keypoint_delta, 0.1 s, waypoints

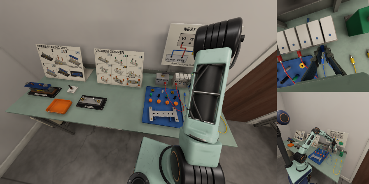R 430 583 523, 2 97 25, 99 1 -15, 13. Base. Camera 650, 0 79 61, 100 0 0

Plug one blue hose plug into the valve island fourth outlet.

R502501516513499503489499506 B500500500
